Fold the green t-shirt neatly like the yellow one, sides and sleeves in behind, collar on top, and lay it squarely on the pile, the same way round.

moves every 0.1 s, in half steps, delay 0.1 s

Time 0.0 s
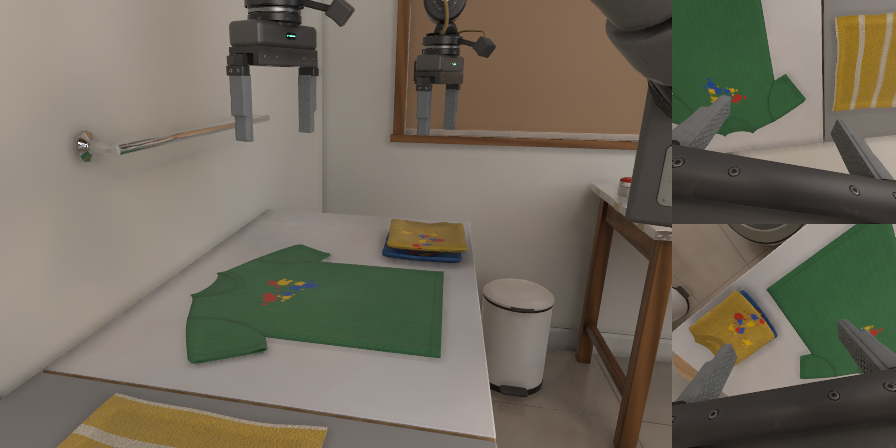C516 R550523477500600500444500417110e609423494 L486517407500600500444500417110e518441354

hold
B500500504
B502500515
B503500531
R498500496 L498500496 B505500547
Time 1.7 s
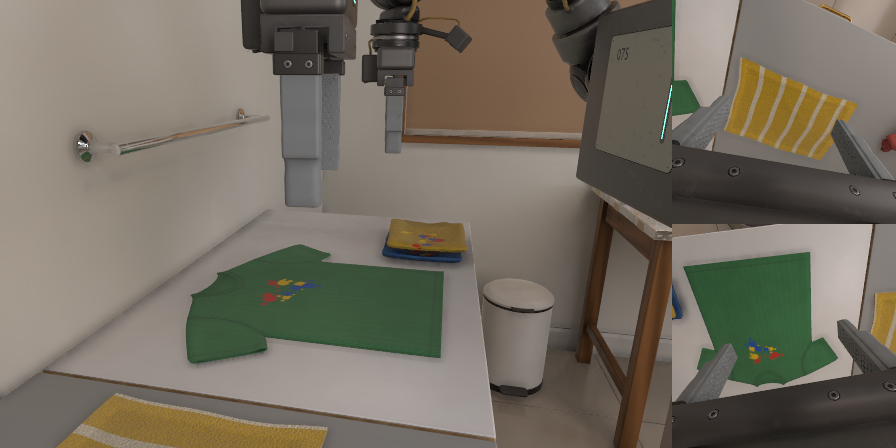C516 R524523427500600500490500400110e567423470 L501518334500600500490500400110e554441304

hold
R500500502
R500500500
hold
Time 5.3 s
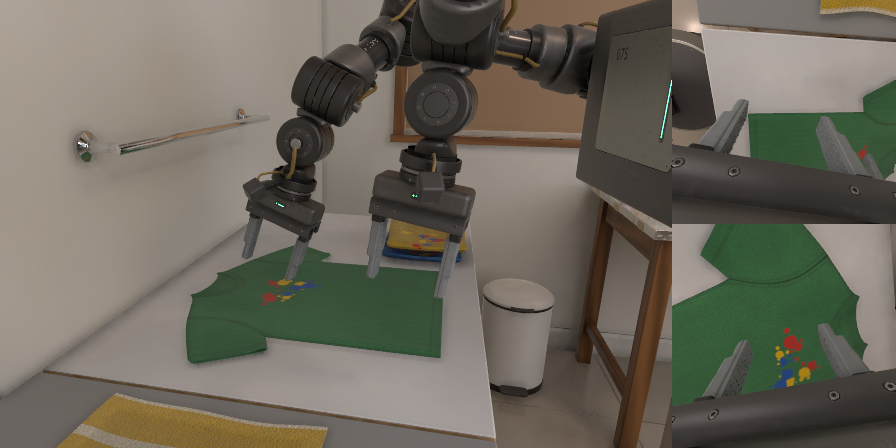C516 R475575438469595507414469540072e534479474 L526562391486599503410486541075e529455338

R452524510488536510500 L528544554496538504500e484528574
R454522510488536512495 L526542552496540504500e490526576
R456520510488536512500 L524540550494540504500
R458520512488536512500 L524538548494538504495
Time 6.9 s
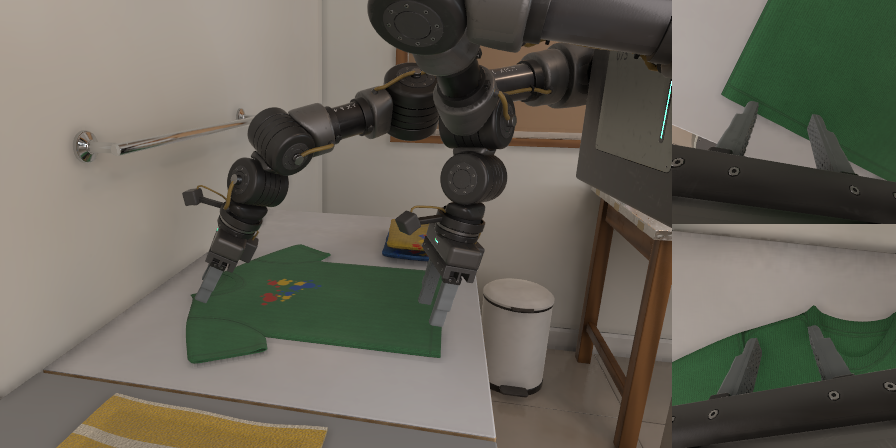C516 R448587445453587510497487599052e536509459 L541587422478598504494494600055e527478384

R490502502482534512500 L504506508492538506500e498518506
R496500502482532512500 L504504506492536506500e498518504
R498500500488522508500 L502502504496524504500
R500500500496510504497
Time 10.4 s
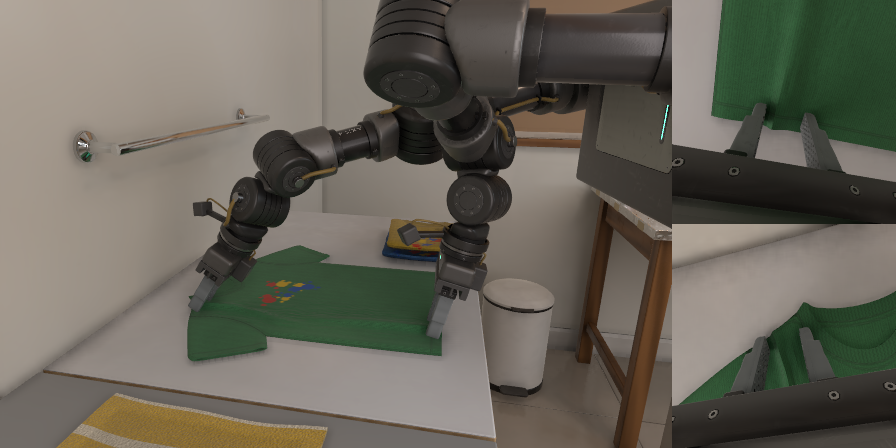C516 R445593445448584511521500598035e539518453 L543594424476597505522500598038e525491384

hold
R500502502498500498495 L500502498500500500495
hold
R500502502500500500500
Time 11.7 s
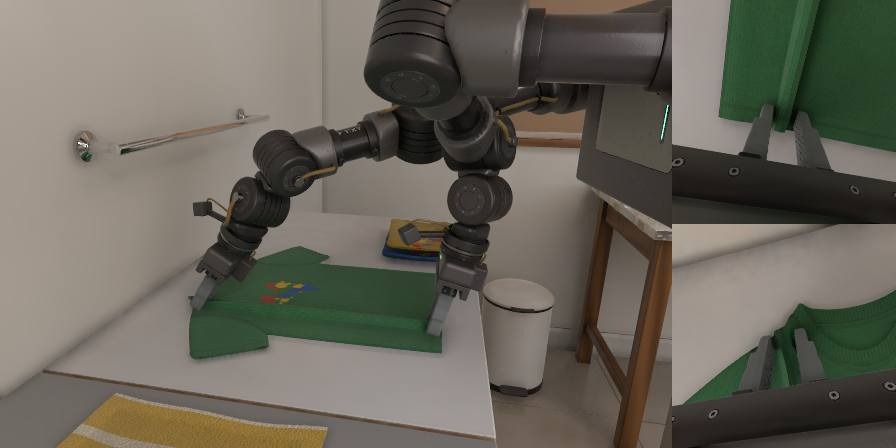C516 R446593445448584511521500598025e539518453 L543594424476597505522500598024e525491384

hold
R500502502500500500495 L500502500500500500495
hold
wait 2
R500502500500500500495 L500502500500500498495
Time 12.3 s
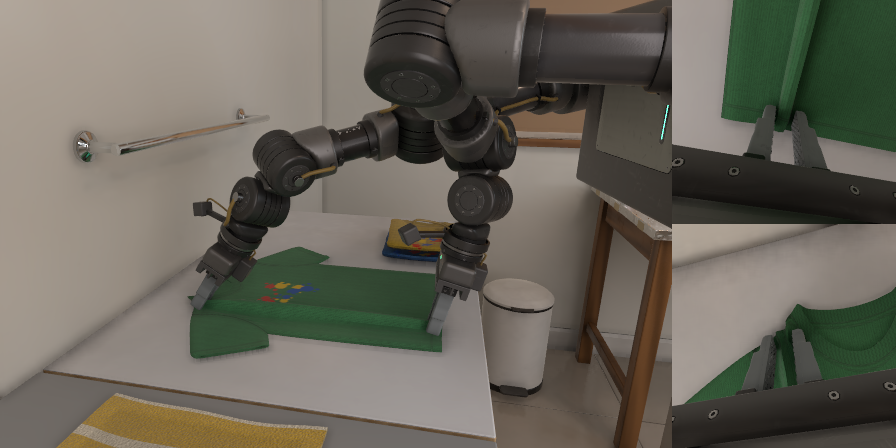C516 R446593445448584511521500598020e539517454 L543594424476597505521500598019e525491384

hold
hold
hold
R500502502498500500494 L500502500500500500494
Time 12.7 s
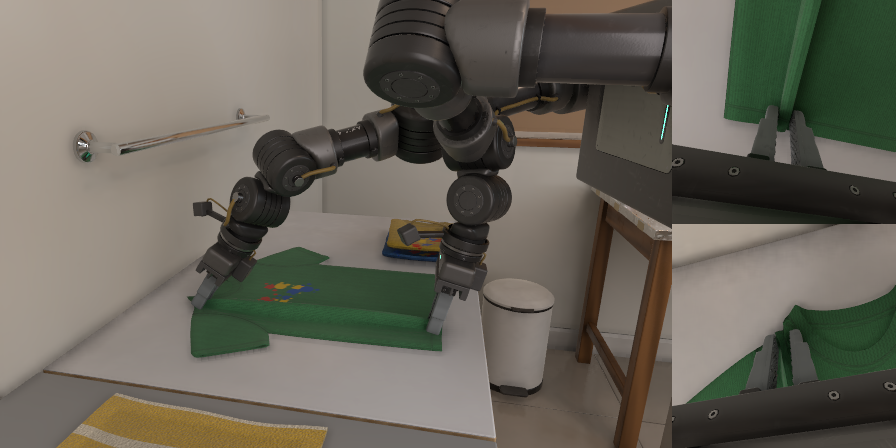C516 R446593445448584511521500598015e539517454 L543594424477597505522500598015e525491384

Re500504498
hold
hold
hold
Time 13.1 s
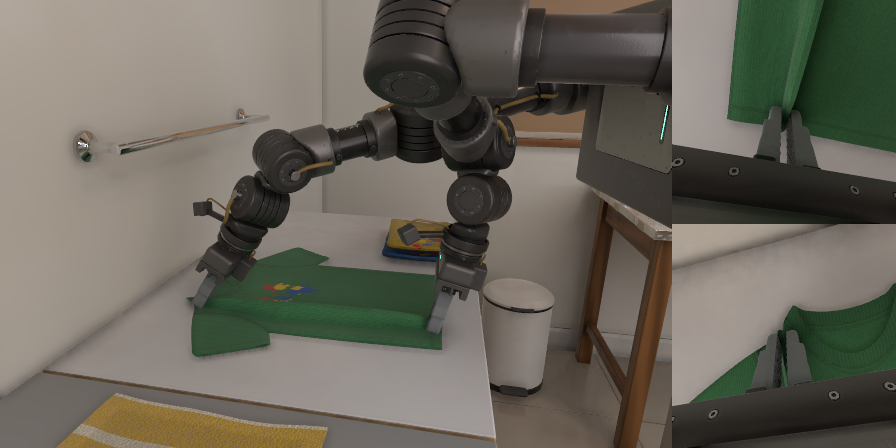C516 R445593445448585511521501598008e539518453 L543594424476597505522500598008e525491384

hold
R500502500500500500495 L500502500500500500495
hold
hold
hold
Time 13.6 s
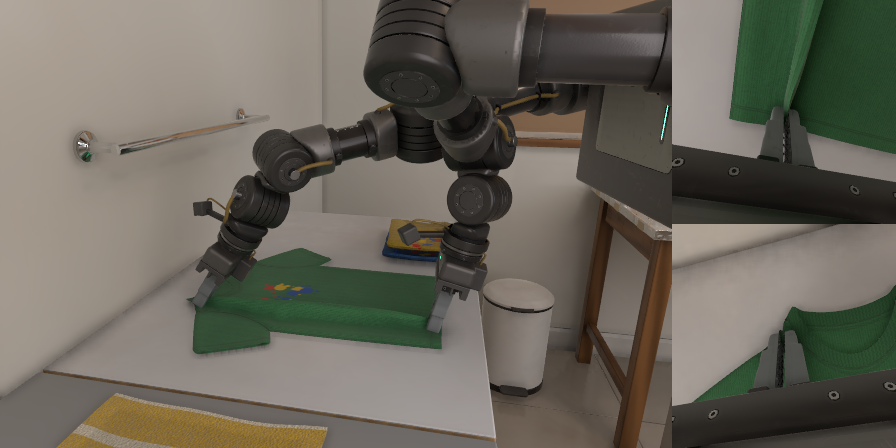C516 R445593445448584511521501598005e539518453 L543594424476597506522500598004e525491384

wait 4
R504496506502502498500e488482530 L502492496500502500500
R506480508500504498500 L502480494500504500500
R508466514500506500500 L502466492500506500500
R508454514498506502500 L504460492498506500500
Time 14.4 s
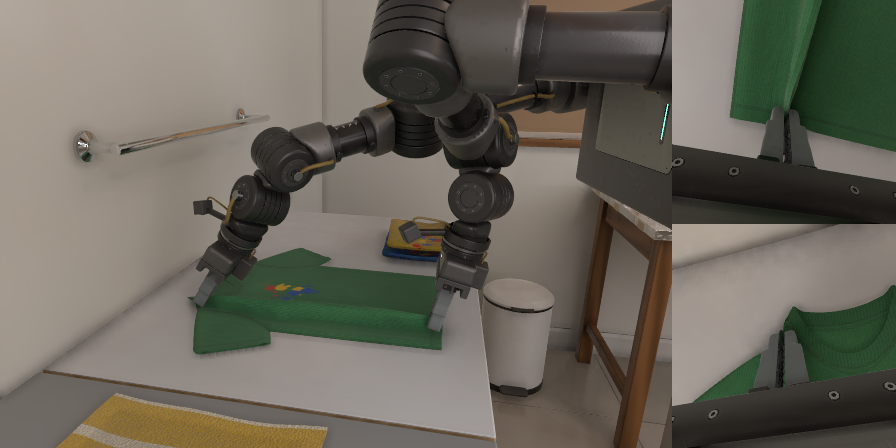C516 R446592446448585512522500598005e537514458 L543592423476597506523500597004e525490384

R510450516500506500500 L504454490498508500500
R510448516500508500500 L504450490500508500500
R510448516500508500500 L502448488500508498500
R512450516500508500500 L502448488500508500500
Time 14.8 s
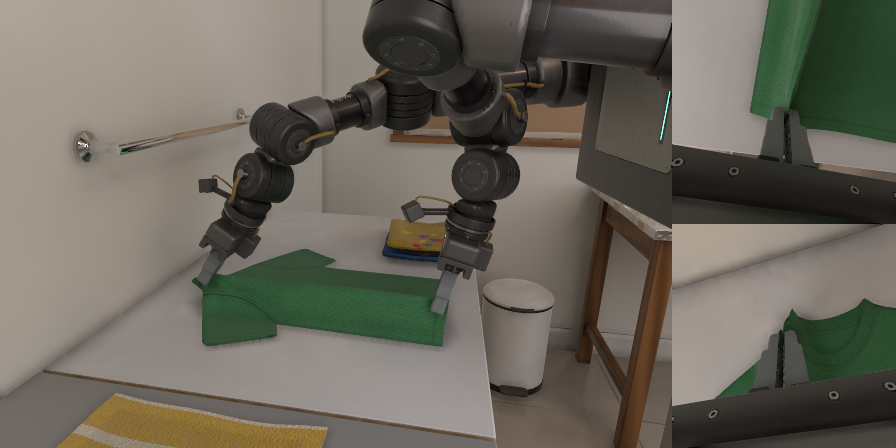C516 R448582449448584514527501596005e533503471 L544582421476597507528500596004e525480380

R510452518500508498500 L502452490500508500500
R510456516500508498500 L504456492500508500500
R508460514500508500500 L502462492500506500500
R508470510502506500500 L502470492500506500500
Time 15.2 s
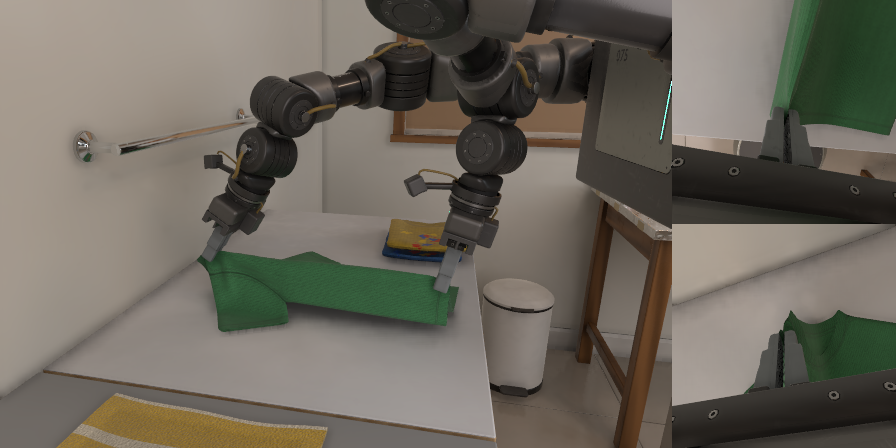C516 R450573452449585516532501595005e532498475 L544574419477597508533500595004e525474377

R504482506 L502482496
hold
hold
hold
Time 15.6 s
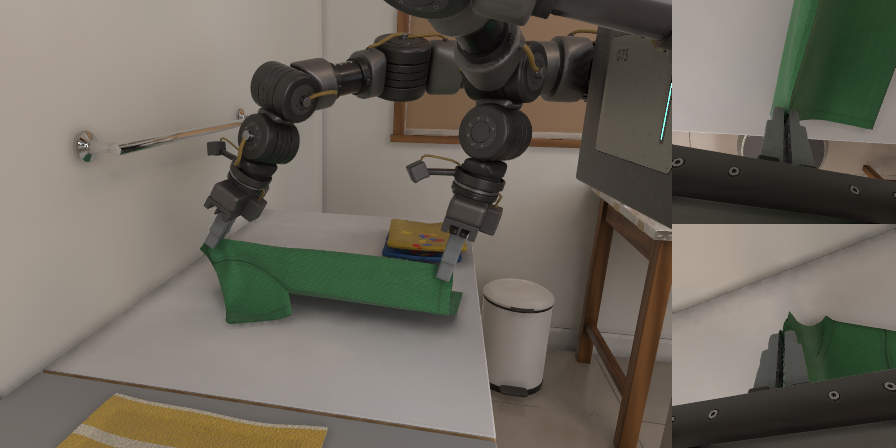C516 R451569453450585518534500594005e532495476 L544570418477597509535500594004e526470375

hold
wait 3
R506484508500506500500 L500484492500504500500
R512466514500510500500 L498466484500510500500
R514454520500512500500 L496454478500512500500e506456460
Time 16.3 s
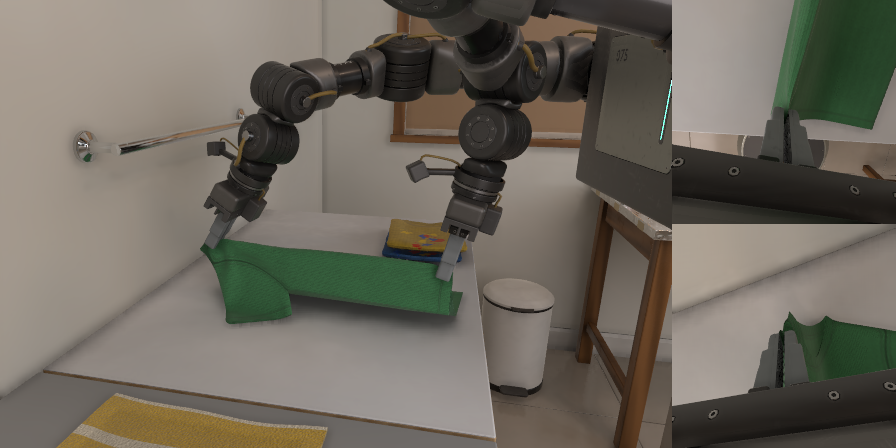C516 R451569454450585519535500594005e532494476 L544569418477597509536500593004e526469374

R516454520500514500500 L498456478500514500500e506456456
R516456522500514500500 L496456478498514498500
R516456524500516500500 L494458476498516498500
R518458524500516500500 L492458476500516500500
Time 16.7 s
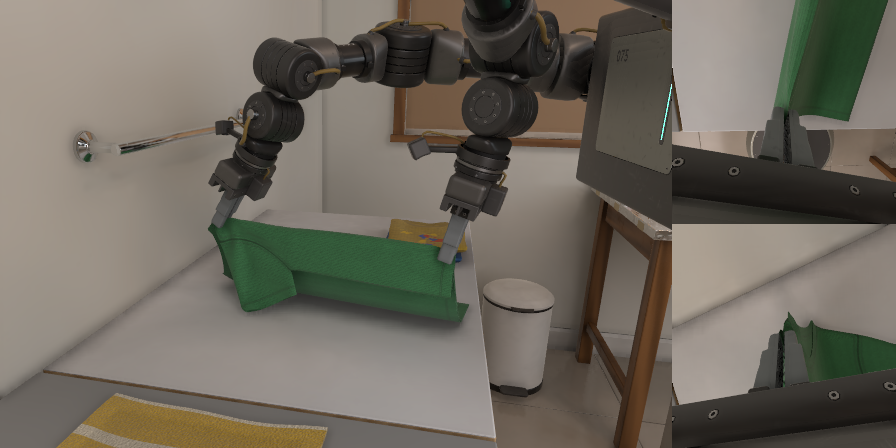C516 R454560458451585522543501590005e532489480 L543561414478597511544500590004e527461366

R520458522500516500500e504464508 L492458476500516500500
R522458524500516500500e504458506 L490456476500516500500
R520458526500518500500e506456502 L490458474500516500500
R522460528500520498500e508458500 L486460474500518500500
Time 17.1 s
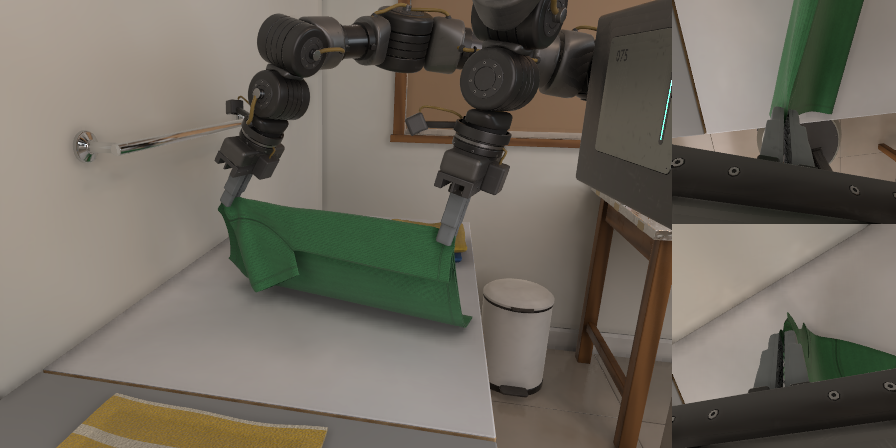C516 R458551463454584528553501585005e534480482 L541551409480597513554500584004e529454352

R524460526500520498500e510456500 L484460474500518500500
R526458526500520500500e510456502 L482460474500520500500
R528456528500520500500e512456506 L482458474500520500500
R530456530500522500500e514454504 L478456472498522500500
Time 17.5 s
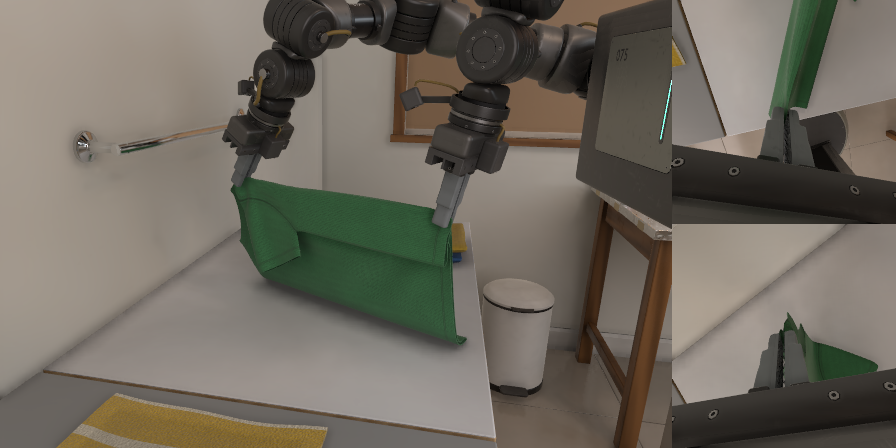C516 R461544467458585533563501578004e535473483 L539544404481597516563500577004e531451342

R532458530500524500500e516452502 L474454472498524502500
R536456530500526502500e518448502 L472456472498526502500
R538456530498526502500e520444504 L470456472498526502500
R542456528498526502500e522446504 L468456472498526502500
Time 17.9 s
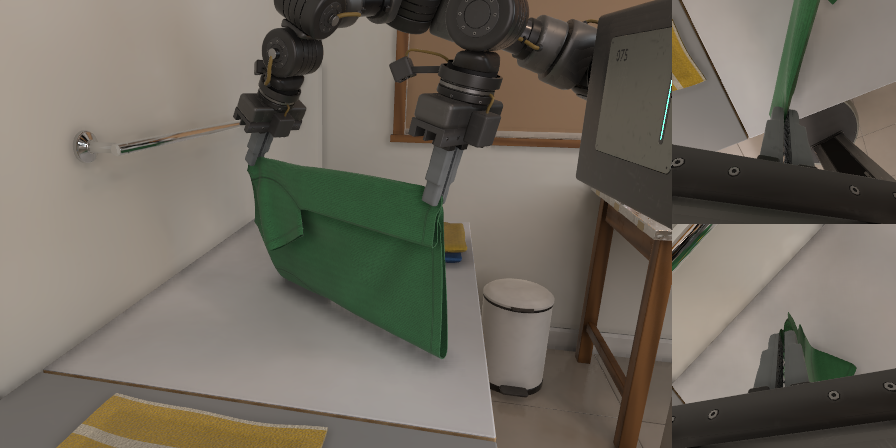C516 R468535473463585538574502567004e538464484 L534536399483597518575501566004e535448330

R542458528498528502500e524450504 L466456474498526504500
R544460528498528502500e522454502 L464460476498526504500
R542460526498528502500e524454502 L462462478498526504500
R544464522498528502500e524456500 L460464478498528504500
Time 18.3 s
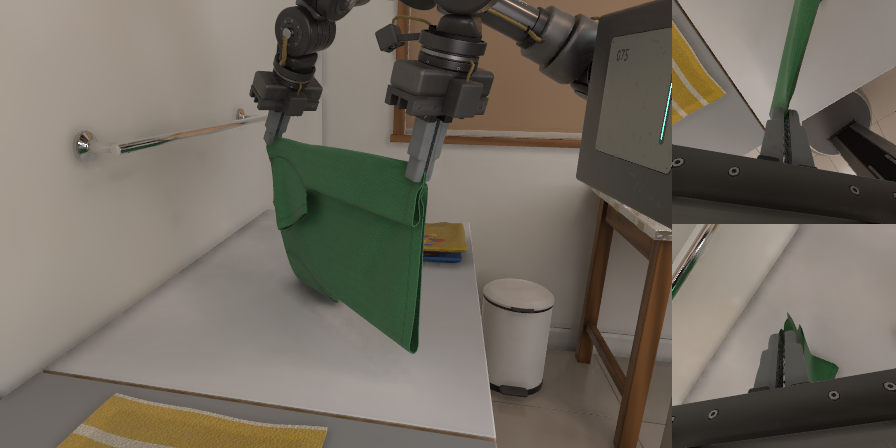C516 R477526480469585544586505551004e544451486 L526526393485597519586503550003e541447318

R544466520498526502500e524458498 L460466480498526504500
R542470516498526502500e524460496 L462470484498526504500
R540474516500524502500e524462492 L462474486498524504500
R538478512500522502500e524466488 L464478490498522504500
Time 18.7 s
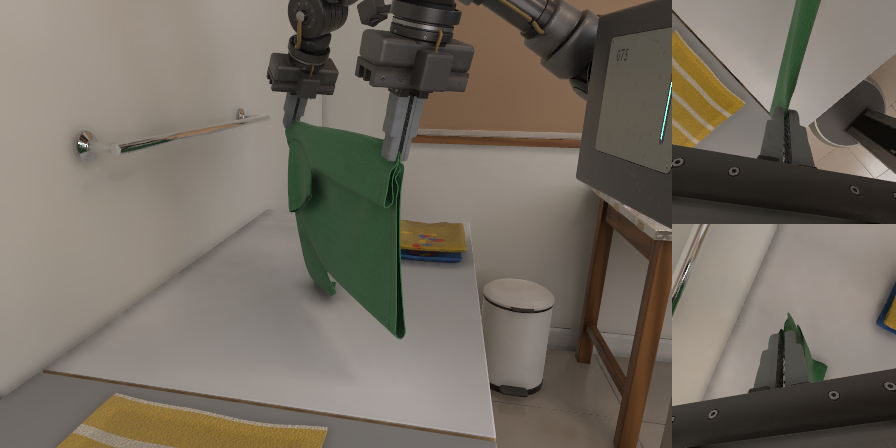C516 R484520483475585547593507537004e547445486 L520521389486597521593505536003e542446315

R538480512500522502500e524468488 L464480490498522504500
R536480510500522502500e524468488 L464480492498522504500
R536480508500522502500e522470486 L464480492500522504500
R534482506498522502500e522470484 L464482494500520504500
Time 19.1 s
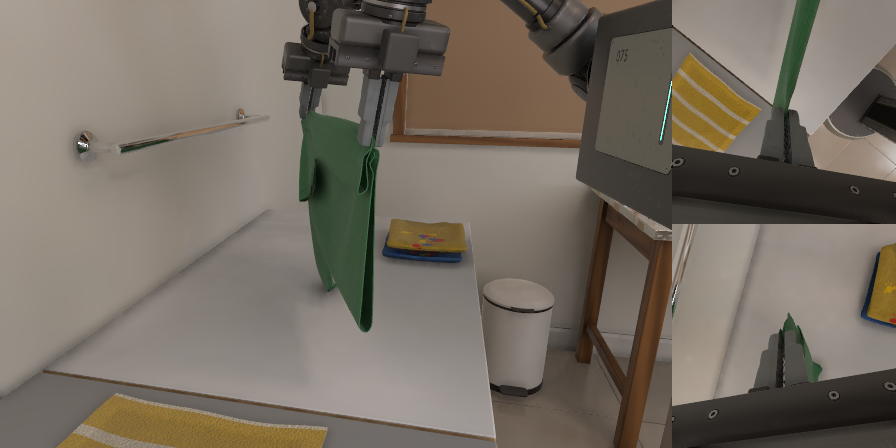C516 R491516485481584550597509523004e552438484 L513517387487597522597508521003e543446314

R534484504500522502500e524472484 L464484496500520502500
R534484504500520502500e524472482 L464484498498520502500
R534484504500520502500e524476482 L466484498498520502500
R534484504500520502500e520480488 L466484500500518504500
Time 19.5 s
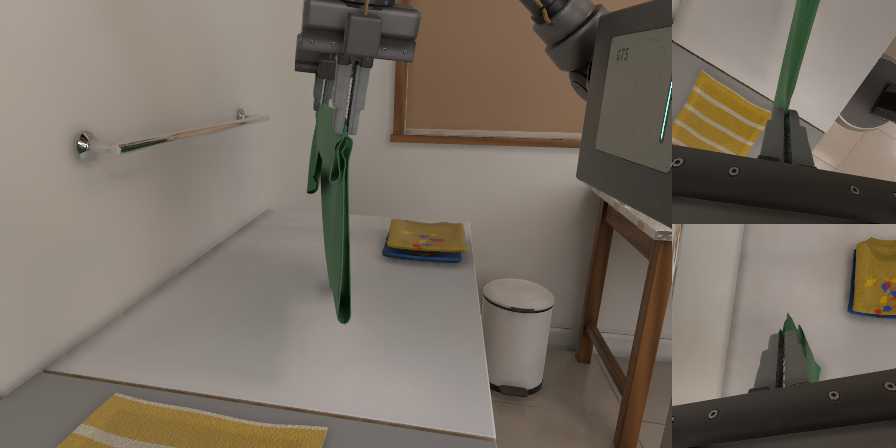C516 R498513486486584552599511509004e556432481 L506513386489597523599509508003e543445315

R532486500500520502500e518482486 L466486500500518504500
R532488498500520502500e518482486 L466488502500518504500
R530490498500518502500e516484486 L466488502500520504500
R530492498500518502500 L466490504500518504500
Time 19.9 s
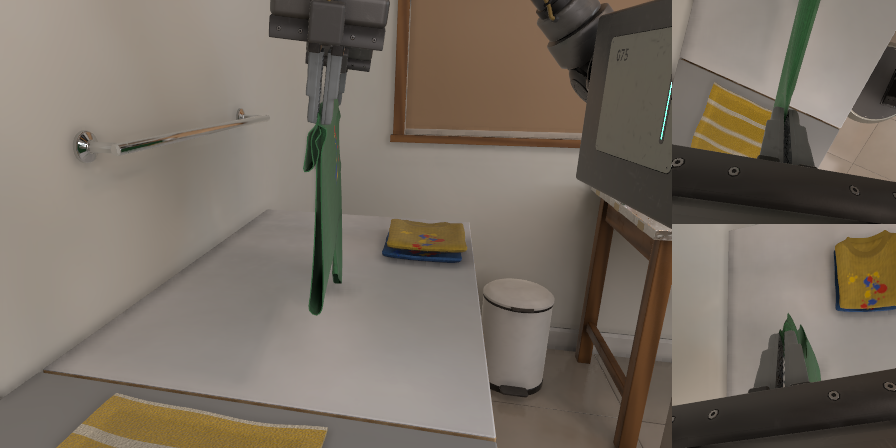C516 R504510487492584553599512496004e561428478 L499511386490596525599511495003e542444318

R528492498500518502500 L468492506500518502500
R528496498500518502500 L468496506500518502500
R524498498500516502500e510492490 L470496506500516502500
R516498496500512502500 L480498504500510502500
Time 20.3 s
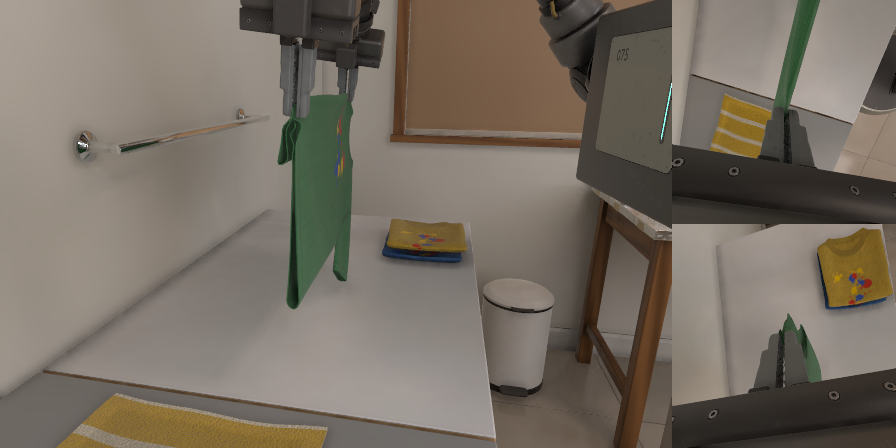C516 R510509486497584554597514483004e563426477 L491509387492596526597513481003e540443324

hold
R502498500
hold
hold
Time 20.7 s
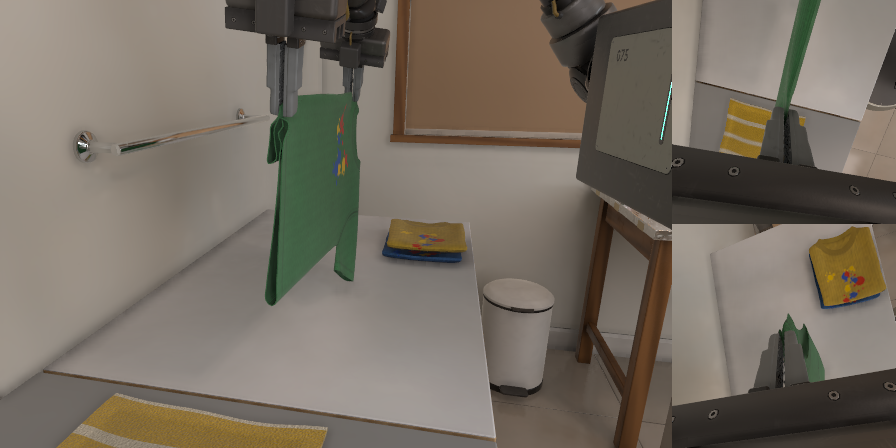C516 R512508486499584554597515479004e564426476 L490509387492596526597514479003e540443325

hold
R500500500
hold
hold
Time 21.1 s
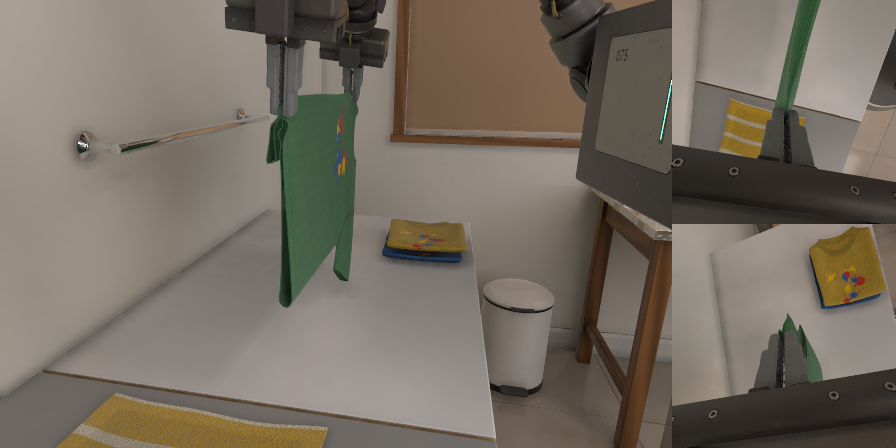C516 R512509486499584554597515479004e564426476 L490509388492596526597514479003e540443325

hold
hold
hold
hold
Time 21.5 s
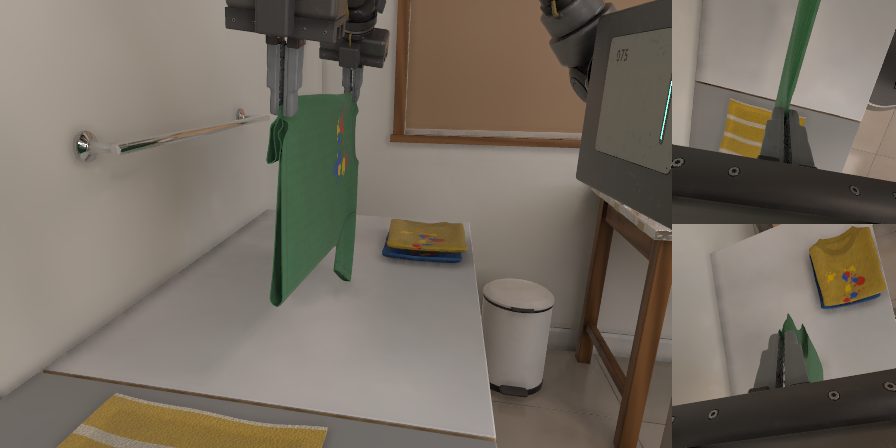C516 R512509486499584554597515479004e564426476 L490509388492596526597514479003e540443325

hold
hold
hold
hold
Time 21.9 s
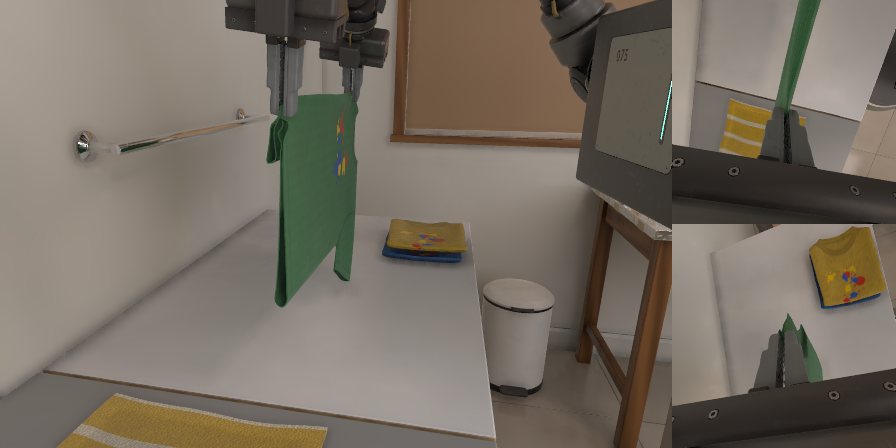C516 R512509486499584554597515479004e564426476 L490509388492596526597514479003e540443325

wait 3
R510506498 L508506498
R518514496500500498500 L518514496
R524518496 L524518494
R526520494 L526518492500500498500
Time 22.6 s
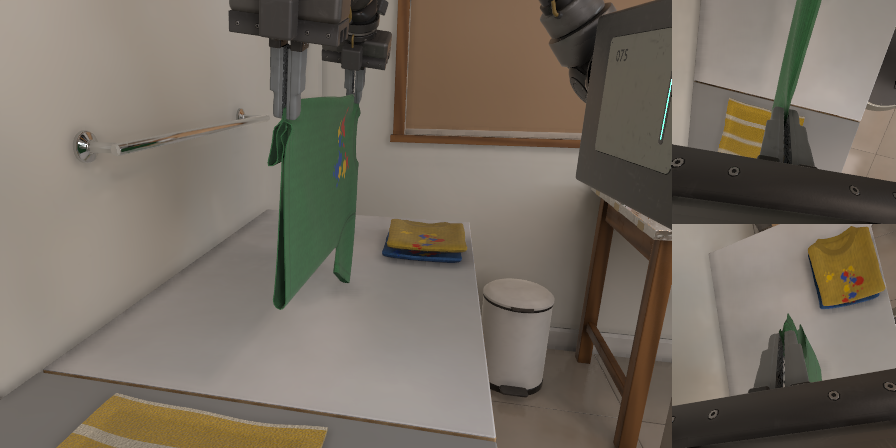C516 R513510486499584554597514479004e564426477 L491510387492596526597514479003e540444323

R526520494500500498500 L526518494
R528520494 L526520494
R528520494 L528520494500500498500
R532520494500502498500 L532522492
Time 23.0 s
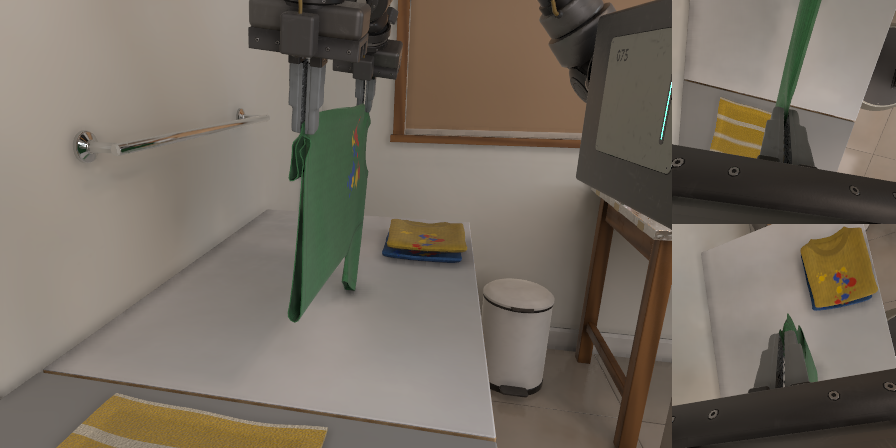C516 R518514484500584554597513480004e563426479 L496514386493596526597513479003e541446319

R534522492498502496500 L534522490498500498500
R536524492 L536522490498502496500
R536524494500500496500 L536522490
R536524494500500496500 L536522492
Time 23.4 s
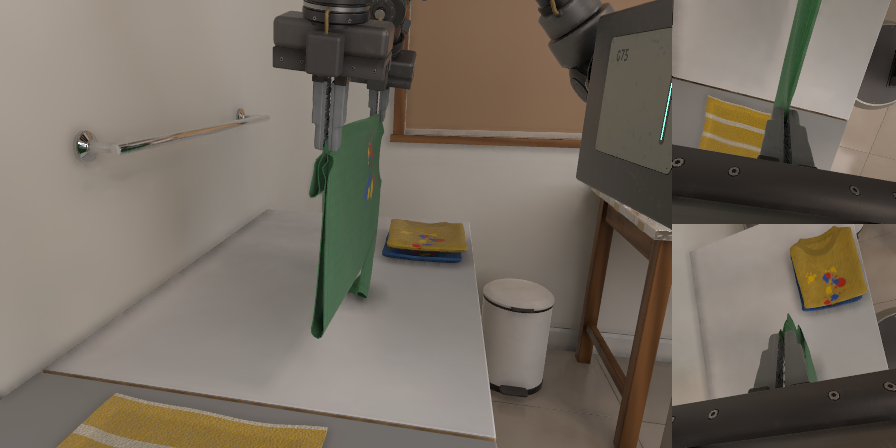C516 R525519483501585553597512479004e563426482 L503519384495597526597511478003e541449314

R536524492 L536524492500500498500
R534524490e498502504 L534524492500500496500
R534526492498500496500e496504502 L532526492
R532528494 L532528492498500496500
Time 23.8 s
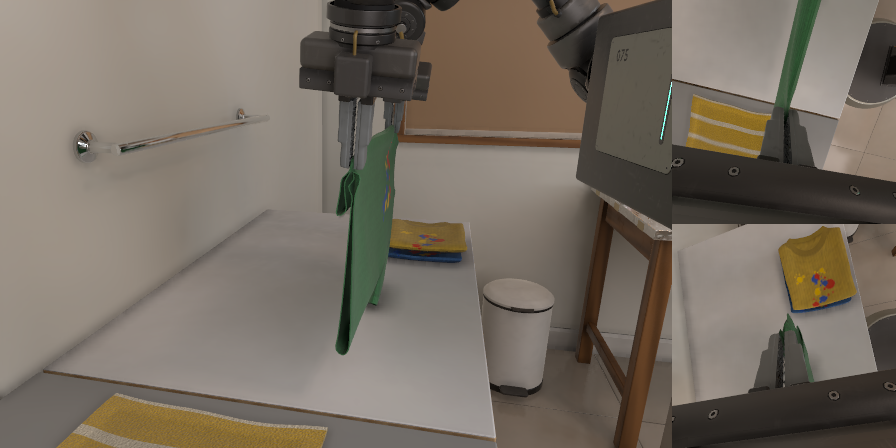C516 R532524481503584553597510479004e562427483 L510524383497597526597509479003e542452310

R532530494498502496500 L532530492
R530530494500502496500 L532530492498500496500
R530532494 L530530492e502510486
R530532492500500496500 L530530492500500496500
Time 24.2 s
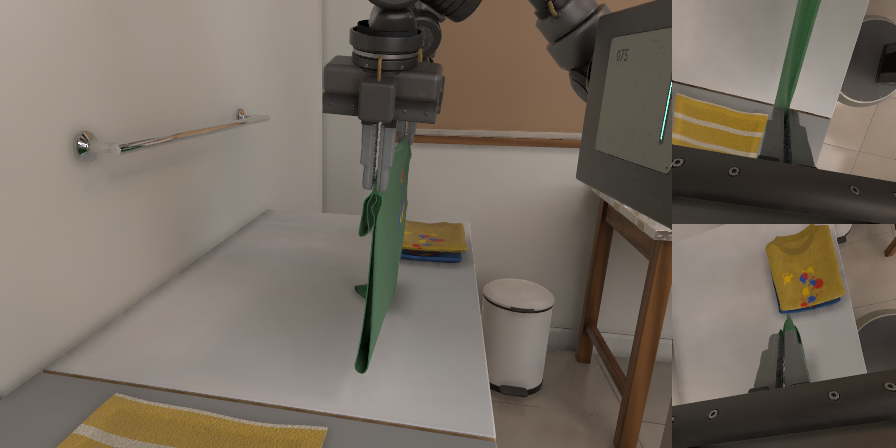C516 R538529480505585553598507479004e560429483 L517530382499597525597507479003e542454307

R532532492 L530532492500500496500
R532532494498500496500 L530532492
R528530494 L528530492498500496500
R526528494 L528528494
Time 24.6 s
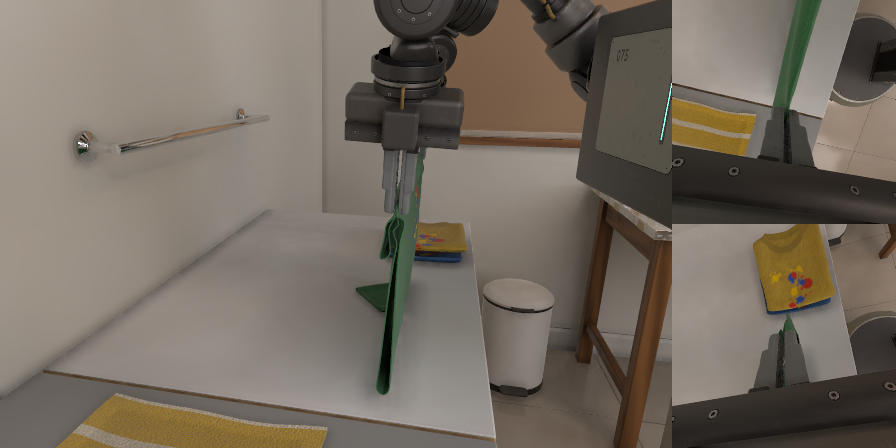C516 R544535479506585553598506480004e557432483 L522535380500597525598505479003e542457305

R528528494500502496500 L528528494
R528528494 L528528494500502498500
R526528494 L526526494
R524526494500500498500 L524526494500500498500
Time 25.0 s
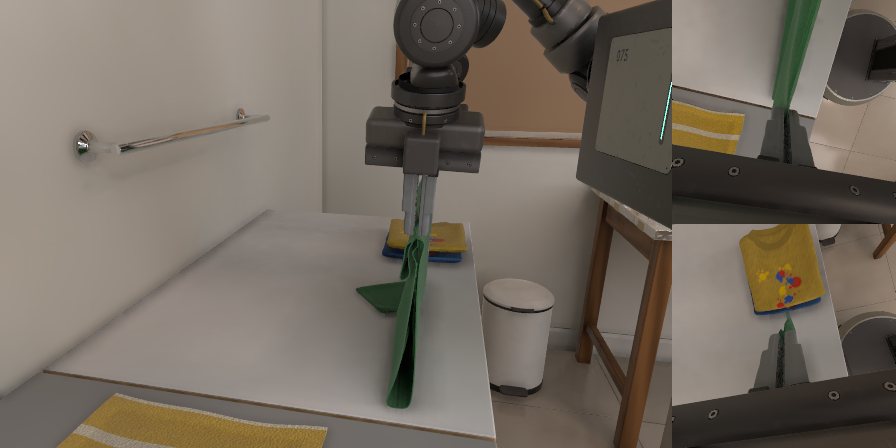C516 R549541478508585552598503479004e554436483 L527541379502597524598503479003e541460304

R526526496 L524526492498500498500
R526526496498500498500e488514490 L526526492498500498500
R524524496498500498500 L524524494
R524524494 L524524494500500498500
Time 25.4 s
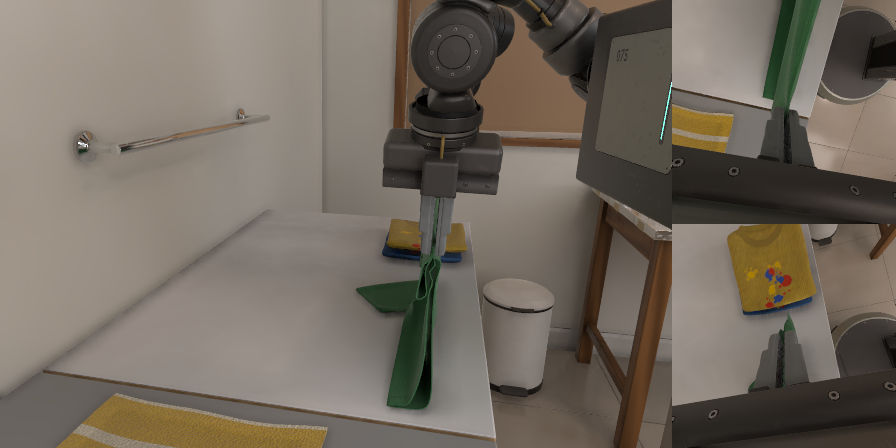C516 R554547477509585552598502479004e551439480 L532547378503597524598502479003e540463303

R522524494500500498500 L522524494
R522524496 L522522494500500498500
R522522496500500498500 L522522496
R522520496 L522520496e498508500
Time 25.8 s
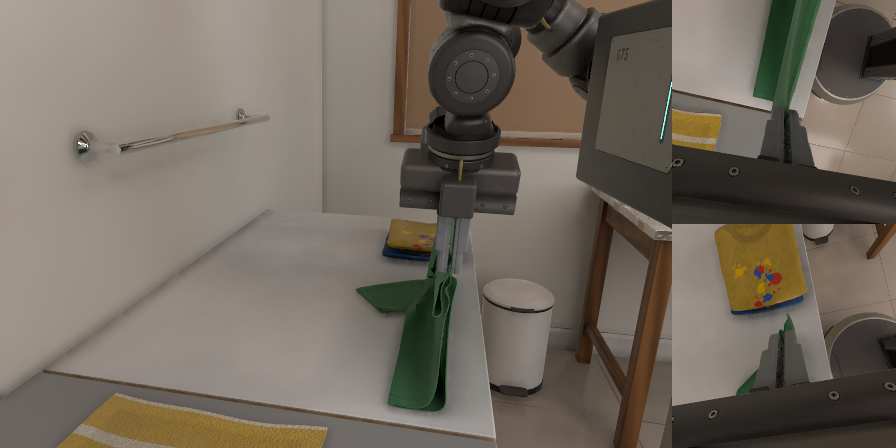C516 R558551476510585552598501479004e549442478 L536551377504597524598501479003e539466302

R514512498 L514512498500500498500e500502500
R506506500
hold
hold
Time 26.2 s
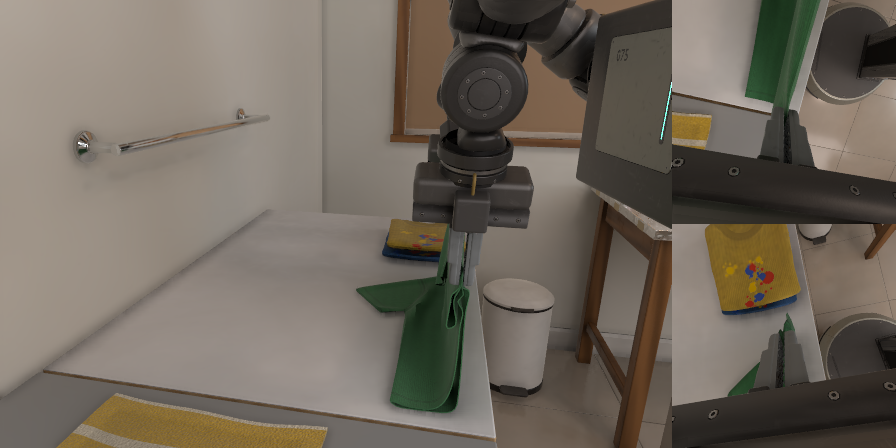C516 R561553475510585552598501480004e547445477 L539554377505597524598500479003e539467302

R500500500 L500500500
hold
hold
hold
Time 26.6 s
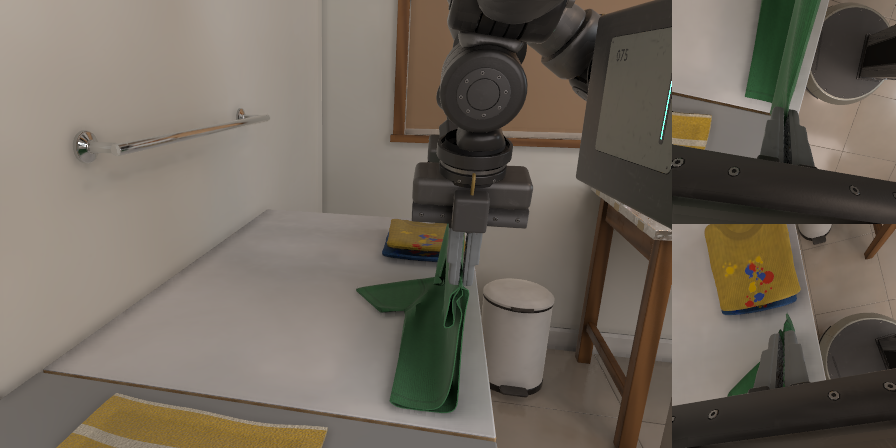C516 R561554475510585552598501480004e547445477 L539554377505597524598500479003e539467302

hold
hold
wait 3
R500502502 L498500500
R494508502 L494508500
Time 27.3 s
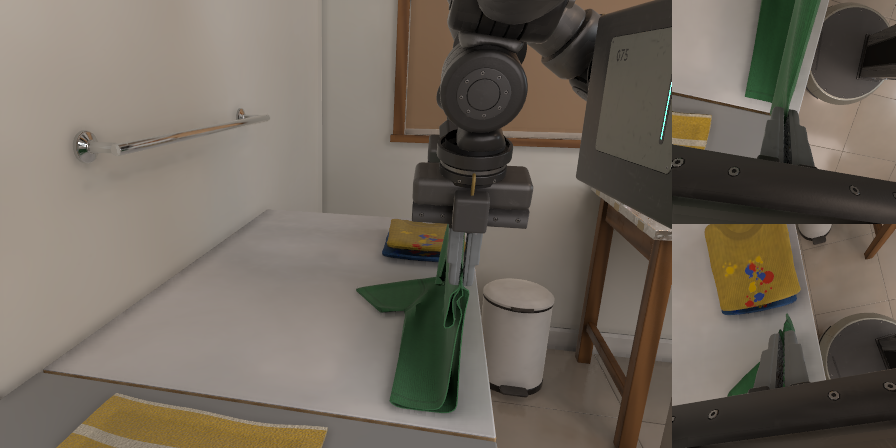C516 R561554475510585552598501480004e547445477 L539554377505597524598500479003e539467302

R488516504 L488518502
R482522504 L484524504
R482524506 L482524504
R480524506 L480522504
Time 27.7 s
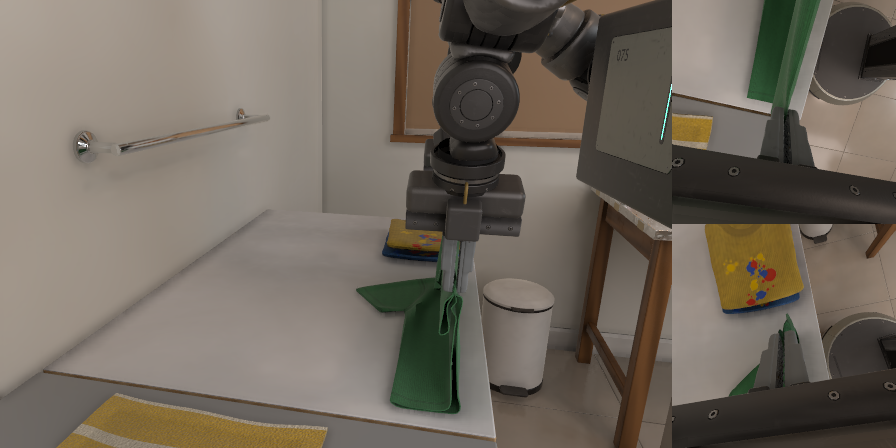C516 R558557476510585552598501479004e545449477 L537557377505597524598500479003e537470303

R480524504500500498500 L480524504
R478526504 L478526506498500498500
R476526506498500496500 L476526506498502496500
R476526506498500496500 L476526506498502496500
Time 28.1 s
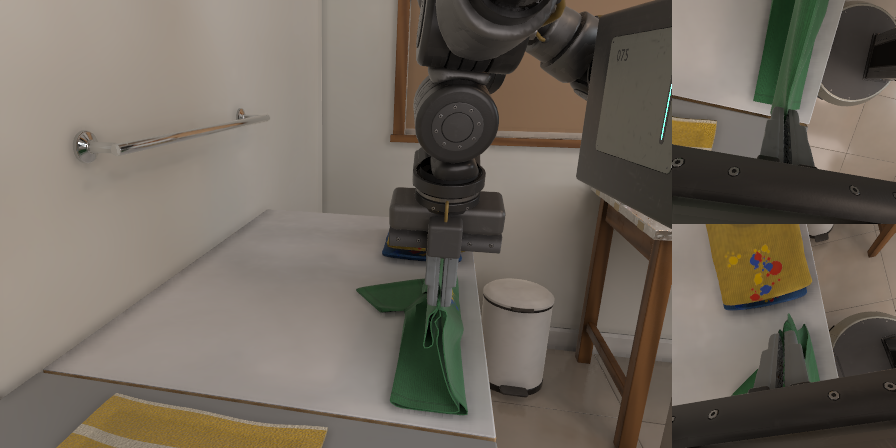C516 R555561476511585552598500479004e543452477 L533561378506597524598500479003e536473304

R476524508498502496500 L476524506500500496500
R478524506500500496500 L478522506500500496500
R478522506500500496500e488528512 L476522504500500496500
R478522504500500496500e484538518 L478522504498500496500
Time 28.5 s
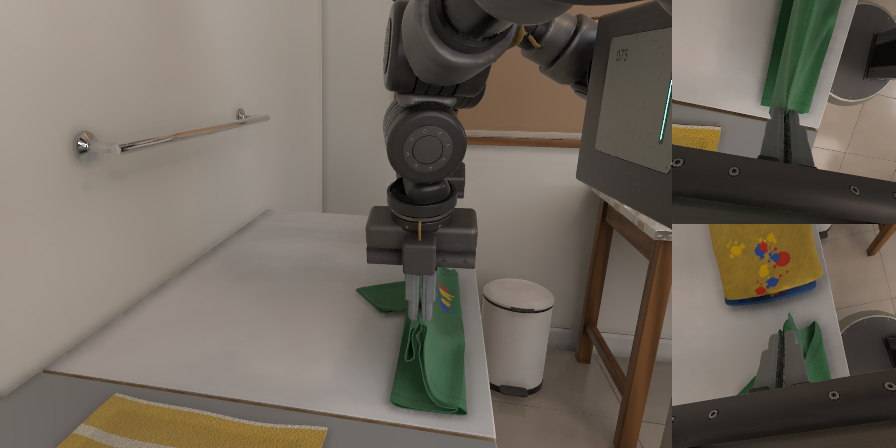C516 R550566478514585551598497479004e540457479 L528566379509597523598496478003e533477307

R478522506498500496500 L478522504498500496500
R478522506498500496500 L478520506498500496500
R478522506498500494500 L478522504498500494500
R478520504 L478520504498500494500
